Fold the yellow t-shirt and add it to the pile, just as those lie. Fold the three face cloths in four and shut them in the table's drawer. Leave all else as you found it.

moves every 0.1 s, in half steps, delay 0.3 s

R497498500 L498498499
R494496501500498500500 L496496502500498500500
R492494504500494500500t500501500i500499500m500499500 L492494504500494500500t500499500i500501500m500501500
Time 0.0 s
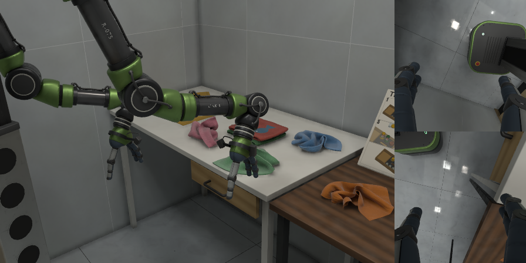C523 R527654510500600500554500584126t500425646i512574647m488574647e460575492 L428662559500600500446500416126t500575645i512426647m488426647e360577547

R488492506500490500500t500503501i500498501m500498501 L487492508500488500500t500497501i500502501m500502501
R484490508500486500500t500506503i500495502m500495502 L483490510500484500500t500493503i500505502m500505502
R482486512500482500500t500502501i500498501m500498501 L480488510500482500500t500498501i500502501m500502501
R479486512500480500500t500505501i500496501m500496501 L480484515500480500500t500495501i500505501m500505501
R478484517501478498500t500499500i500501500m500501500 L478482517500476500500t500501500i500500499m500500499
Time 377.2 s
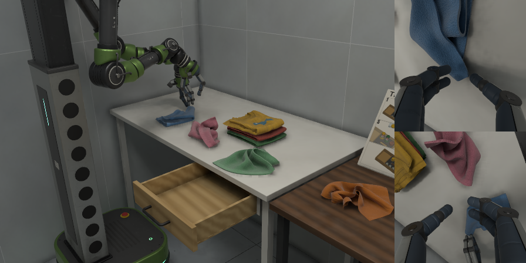C523 R489633676514599509402515487025t500479646i512520646m488521647e413587599 L478666739526590465454543577031t500525646i512477647m488477647e395581717

hold
hold
hold
hold
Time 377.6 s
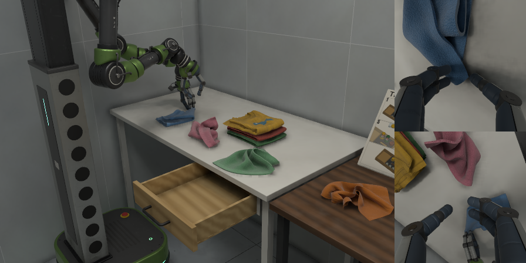C523 R489633676514599509402515487025t500479646i512520646m488521647e413587599 L479669738526590465454543577031t500525646i512477647m488477647e396581717

hold
L497498500
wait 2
L501500498
L504502495t500497500i500503500m500503500
L505502494t500492497i500507498m500506498
L502502494t500483494i500513496m500513496
Lt500477489i500519493m500519493
L500500497t500481492
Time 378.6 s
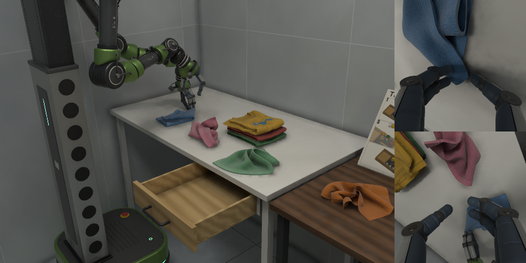C523 R489633676514599509402515487025t500479646i512520646m488521647e413587599 L480669738526590465454543577030t500524646i512477647m488477647e397580717

L500500497i500511497m500511497
L500502497t500495500
L500500497t500497501i500505500m500504500
L500500497t500496500i500505499m500505499
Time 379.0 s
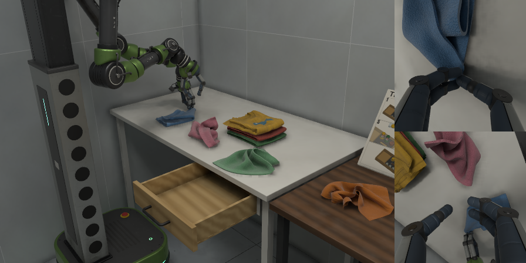C523 R489633676514599509402515487025t500479646i512520646m488521647e413587599 L480669737526590465454543577000t500502637i512494641m488494641e397580717

L501500496m500505499
Li500506498m500506498
L500500497m500506498
L500500497t500496500i500505499m500505499
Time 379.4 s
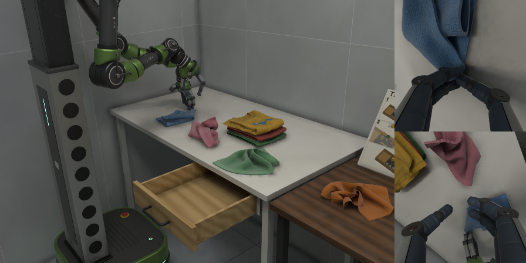C523 R489633676514599509402515487025t500479646i512520646m488521647e413587599 L480670737526590465454543577000t500502639i512495643m488495643e398580717

Lt500491496i500509496m500509496
L498500499t500489494i500511495m500511495
Lt500488494i500512495m500512495
hold
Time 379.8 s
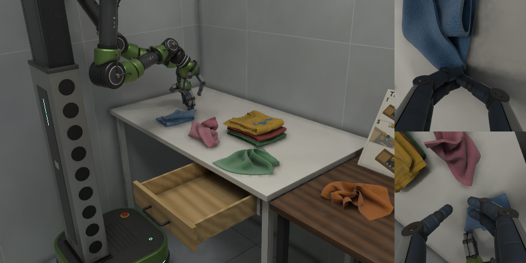C523 R489633676514599509402515487025t500479646i512520646m488521647e413587599 L481670736526590465454543577000t500502640i512496644m488495644e398580717

Lm500511495
Lt500488494i500512494m500512494
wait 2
L495494503t500490495i500511495m500511495
L492490507t500499500i500503499m500503499
L490484510t500512504i500491502m500492502
L490482510503500502500t500513504i500491502m500491502
L491482505506500505500t500516504i500488502m500488502
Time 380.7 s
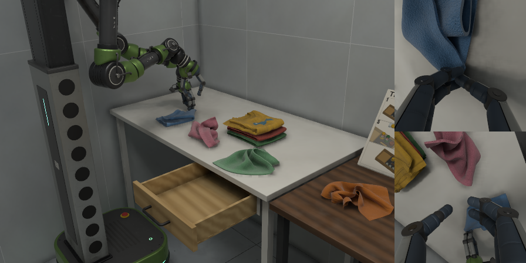C523 R489633676514599509402515487025t500479646i512520646m488521647e413587599 L480670736526590465454543577000t500500640i512497644m488497644e398580717

L495482503509500505500t500508502i500494501m500494501
L497484500511500506500t500508501i500493500m500493500
L498486499511500506500t500504500i500496500m500496500
L498488499511500506500t500505500i500494500m500494500
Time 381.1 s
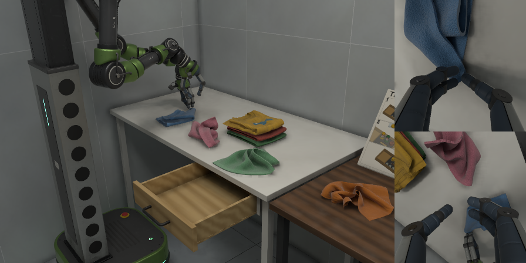C523 R489633676514599509402515487025t500479646i512520646m488521647e413587599 L479668738526591466453542578004t500510644i512490646m488490646e396581716

L498490499511500506500
L498492499509500505500t500503500m500496500
Li500498500m500498500
L498498499503500502500
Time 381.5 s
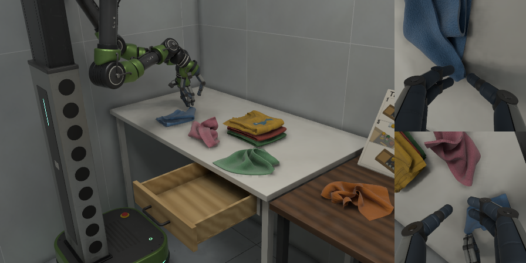C523 R489633676514599509402515487025t500479646i512520646m488521647e413587599 L479665738522594473452534581021t500520645i512481647m488482647e396581715

hold
hold
hold
L499502494503498502500
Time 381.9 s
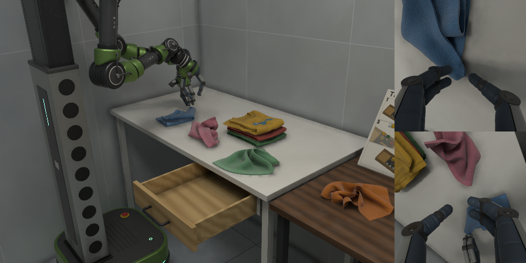C523 R489633676514599509402515487025t500479646i512520646m488521647e413587599 L479664738520595477451530582027t500523645i512478647m488478647e397581714

L500504490508496503500
L501510486512494507500
L501516486514492508500
L504520485515490510500
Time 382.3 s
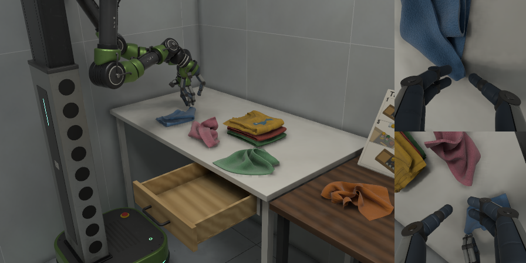C523 R489633676514599509402515487025t500479646i512520646m488521647e413587599 L479665738518596479450528582028t500523645i512478647m488478647e397580714

L504522488515490510500
L502522491
L499518494505496504500
R497498500 L497512500
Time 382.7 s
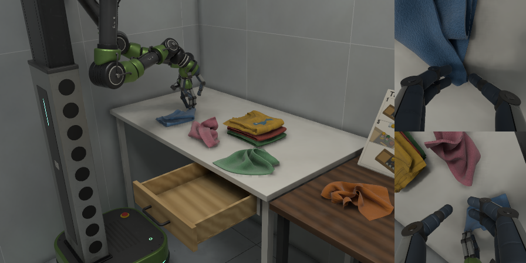C523 R489633676514599509402515487025t500479646i512520646m488521647e413587599 L479668736514598488445518581028t500523645i512478647m488478647e401579712

L495506503
L493502505t500495499i500504499m500504499
L493502505t500489497i500509498m500508498
L493502505t500483494i500514496m500514496
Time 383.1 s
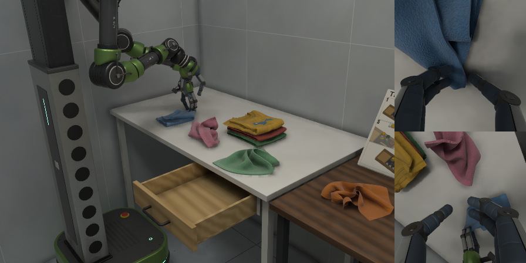C523 R489633676514599509402515487025t500479646i512520646m488521647e413587599 L480671735512599492442514580027t500523645i512478647m488478646e406576712

L493500505t500479490i500518493m500518493
L493500505t500483492i500516494m500515494
L493500505i500512496m500511496
L493500505t500490496m500510497
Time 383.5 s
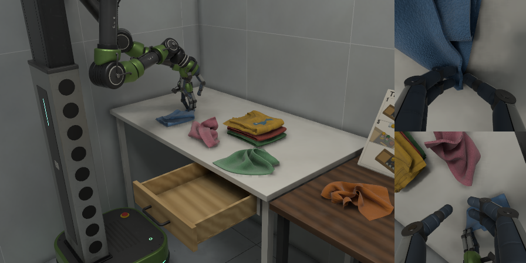C523 R489633676514599509402515487025t500479646i512520646m488521647e414587599 L479671736512599491442514580005t500510641i512487644m488488644e406576712

hold
Lt500489495i500511496m500510496
Lt500489495m500510496
Lm500511496
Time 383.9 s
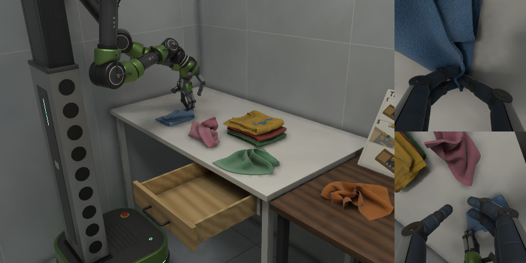C523 R489633676514599509402515487025t500479646i512520646m488521647e414587599 L478671737512599491442514580000t500505640i512492643m488492643e405576712

Lt500488494i500512495
Lm500512495
hold
Lt500487494i500512495
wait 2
Li500513495m500512495
Lm500513495
Lt500487493
Li500513494
Lt500486493m500513494
hold
Li500513494
R498498499 L497496500i500514494
L496488502
R501496498 L494476501
R502494497 L494462501
R505494494 L490452500501502498500t500486492m500513494
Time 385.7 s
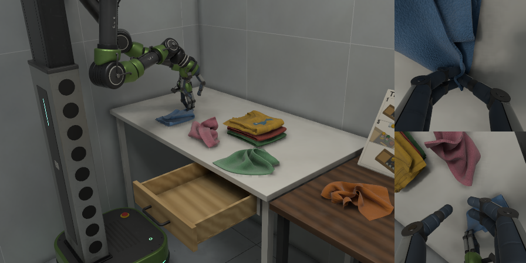C523 R489633676514599509402515487025t500479646i512520646m488521647e414587599 L478671737512599491442514580000t500505641i512492644m488493644e405577712

R505492494500498500500 L490442500501504498500
R506492492 L486432499502510497500
R507490491501496498500 L487424497503514492500
R507492491 L482422496505518491500
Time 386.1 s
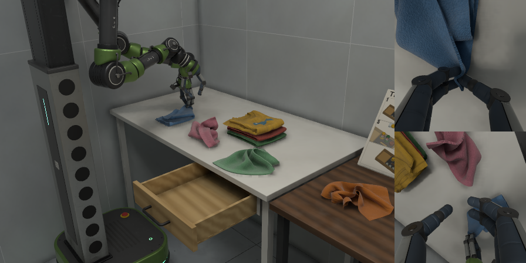C523 R490632675514599509402515487025t500479646i512520646m488521647e413587599 L477665737512599492442514581000t500505641i512493644m488493644e401579712

R507492491500496500500 L481420495504520488500m500513494
R507492491 L479418494504522488500
R507490491500496500500 L481420492504522488500
R509490492 L479420491506520489500
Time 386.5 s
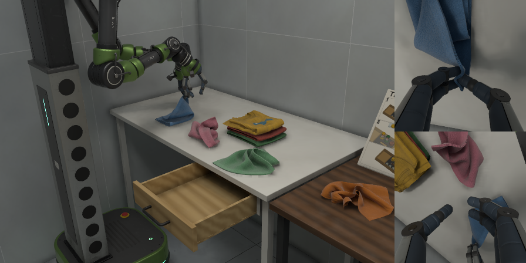C523 R491631674514599510402515485025t500479646i512520646m488521647e412587599 L475652737515599493449514585000t500505641i512493644m488493644e392583710

R509492492 L479422488507520491500
R509492492498498499500 L478422486509522492500
R509490489498496499500 L480422484511524493500
R509490489 L476424481512524491500
